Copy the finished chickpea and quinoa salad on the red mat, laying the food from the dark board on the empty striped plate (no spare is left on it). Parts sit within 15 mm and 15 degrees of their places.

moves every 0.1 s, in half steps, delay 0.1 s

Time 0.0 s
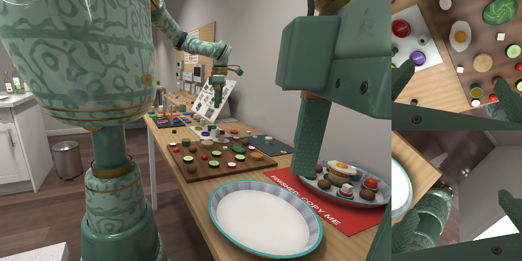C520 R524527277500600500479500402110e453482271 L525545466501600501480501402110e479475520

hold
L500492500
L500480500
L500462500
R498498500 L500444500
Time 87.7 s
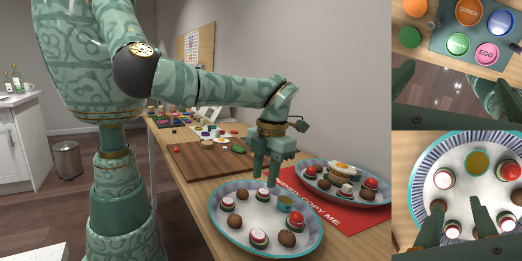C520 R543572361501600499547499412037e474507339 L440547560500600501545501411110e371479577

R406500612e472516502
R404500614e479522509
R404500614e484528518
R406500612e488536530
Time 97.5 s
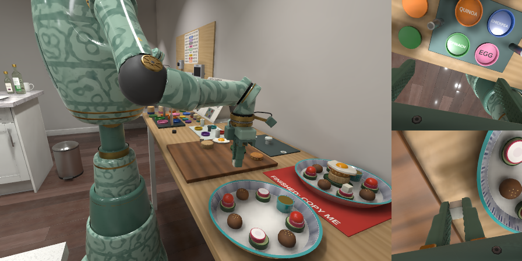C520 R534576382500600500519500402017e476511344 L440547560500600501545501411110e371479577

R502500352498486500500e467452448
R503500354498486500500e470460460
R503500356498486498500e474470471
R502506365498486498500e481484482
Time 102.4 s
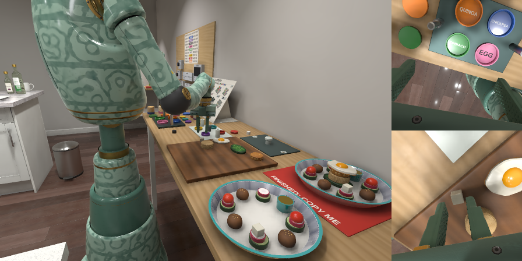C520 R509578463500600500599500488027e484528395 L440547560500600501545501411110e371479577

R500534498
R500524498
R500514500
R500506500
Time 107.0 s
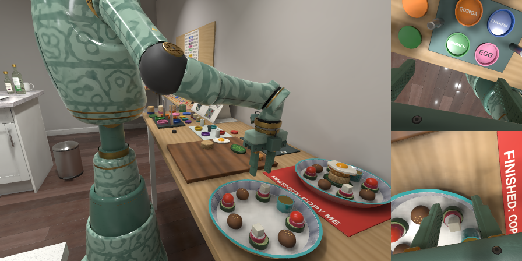C520 R549577379500600500593500536055e485506346 L440547560500600501545501411110e371479577

R495498628500502500510
R495498626
R495498626e523534582
R495498628e522532590
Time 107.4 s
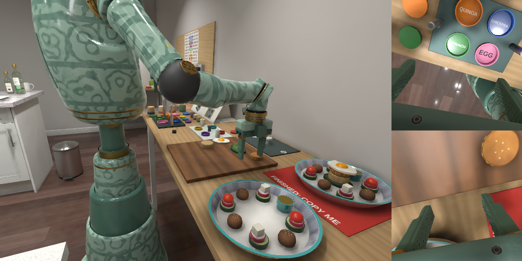C520 R549577406500600500594500535067e491512359 L440547560500600501545501411110e371479577

R494498624500502500500
R496498618
R496500605500502500500
R496498573
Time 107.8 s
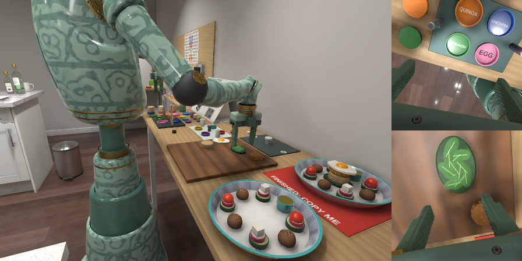C520 R548577431500600500594500534067e496518378 L440547560500600501545501411110e371479577

R497498541
R498500514
R499500504
hold
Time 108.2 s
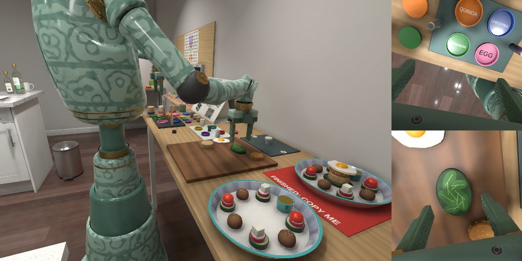C520 R547577439500600500594500533067e497518387 L440547560500600501545501411110e371479577

hold
R498520502502504500500
R496540503502506498500
R494548503500506498500
R495544505500504500500
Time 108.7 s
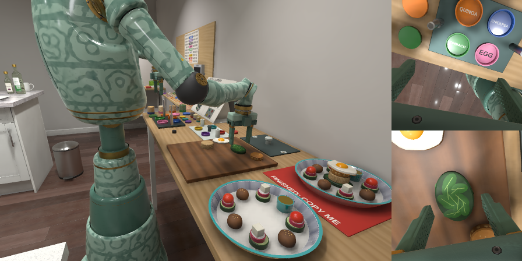C520 R547581440500600501595500531067e496519388 L440547560500600501545501411110e371479577

R496528503
R498510500500500500485
hold
R500498500
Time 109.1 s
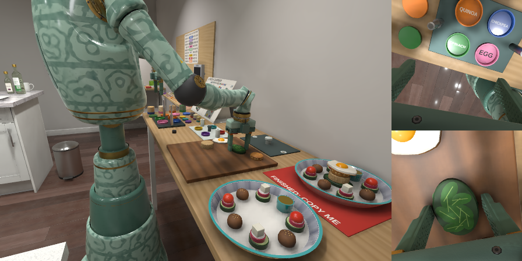C520 R547587440500600500596500529061e495520390 L440547560500600501545501411110e371479577

hold
R500492498500502500500
R499462494500510500500
R500430484500522500500
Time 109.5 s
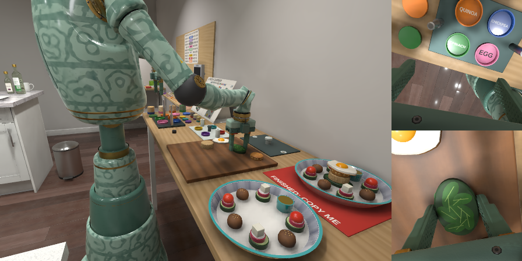C520 R547587440500600500596500529055e495520390 L440547560500600501545501411110e371479577

R498420458500544500500
R497432432500566500500
R497450416500578502500
R496468410498582502500
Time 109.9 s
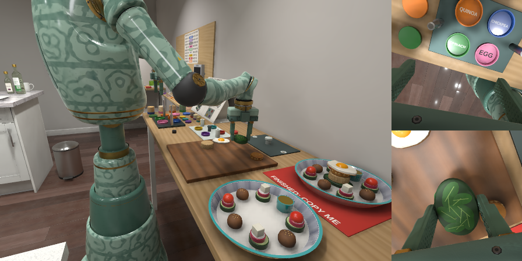C520 R546572432502600501600498499055e495518380 L440547560500600501545501411110e371479577

R496484410498582502500e477492436
R496496410498582502500
R496500408500582502500
R496500408500580500500
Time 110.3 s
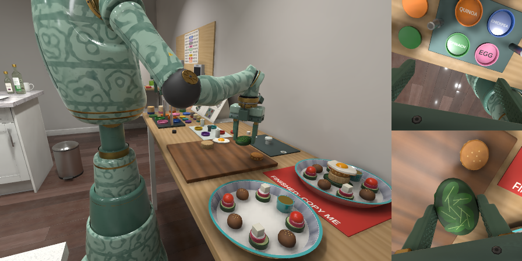C520 R545568414501600500582499443055e491516366 L440547560500600501545501411110e371479577

R496500408498582500500
R496500410498580502500e473484447
R496500410500580502500e471484451
R496500412500580500500e469480452
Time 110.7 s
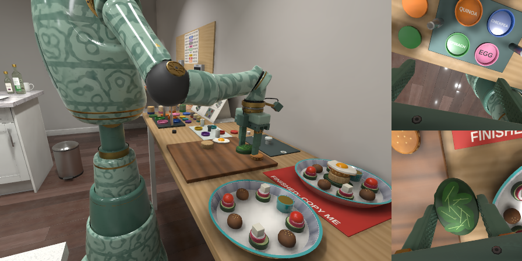C520 R544568394501600500536500407055e485513353 L440547560500600501545501411110e371479577

R496500410498580500500e472476455
R494500410498580500500e472476459
R496500410498578500500e473476461
R496502410498580500500e475480467
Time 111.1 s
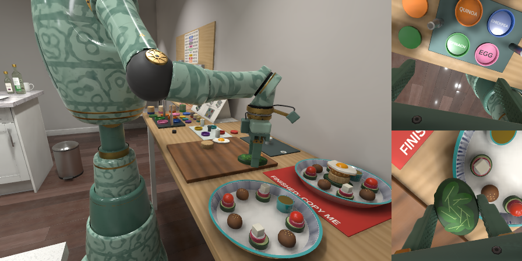C520 R543568376500600500479500402055e479508343 L440547560500600501545501411110e371479577

R496514412498580500500e474488475
R494528412498580500500e476498485
R496544422500576500500
R495558436498568500500
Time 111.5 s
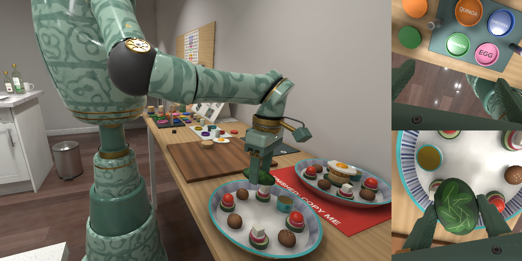C520 R543571357500600500427499431055e474505338 L440547560500600501545501411110e371479577

R497564460498546500500
R498562482498522498500
R499548496500508498500
R500532502
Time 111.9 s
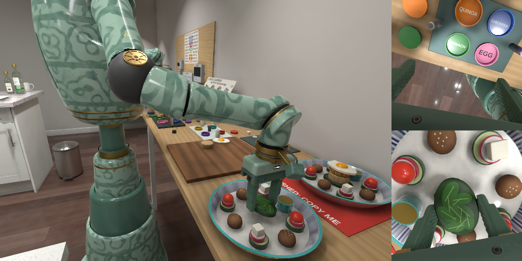C520 R542584347499600500408499461055e472510341 L440547560500600501545501411110e371479577

R500518502
hold
hold
hold
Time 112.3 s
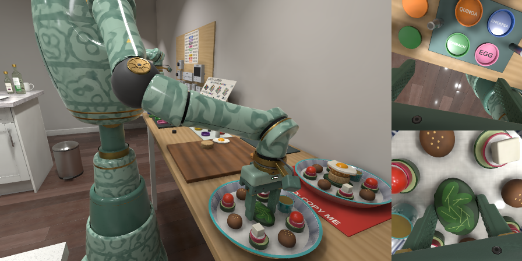C520 R542588347500600500407500462055e473512343 L440547560500600501545501411110e371479577

R498500502500500500510
R498500500500500500508
hold
R500498500
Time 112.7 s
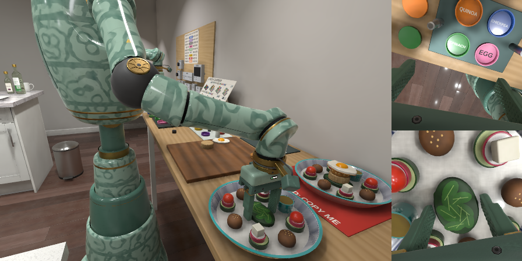C520 R542588347500600500408500462063e473512343 L440547560500600501545501411110e371479577

R500480502
R501450504500498500500
R493432525500490500500
R481434565500478500500
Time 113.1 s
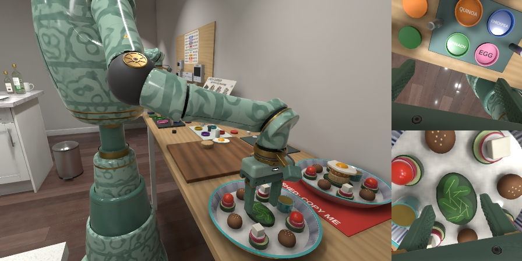C520 R542582348500600499408500461063e472510341 L440547560500600501545501411110e371479577

R471450603500468500500e493494491
R464468626502464502500e501510508
R462484638502464502500e509520523
R459494643502464502500e517528534
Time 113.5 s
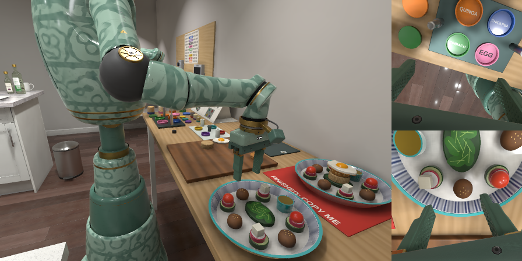C520 R536573370500600499419500441063e470508338 L440547560500600501545501411110e371479577

R461498643502464500500e522536545
R461498643502462500500e524542557
R461498643502462502500e525544569
R460498641502464502500e527542579
